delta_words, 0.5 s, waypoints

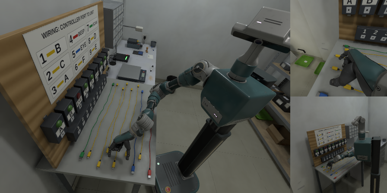R -33 714 337, -6 80 -59, -99 0 10, 53, tips 15 0 124, 16 92 125, 6 43 75, -10 41 67, -21 39 60. Base. Camera 1562, 10 65 76, 99 -15 0

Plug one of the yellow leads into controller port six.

R down 5 near 1 tipaway 0 close 32t500522500i500477500m500500500r500500500l500500500 B500500500
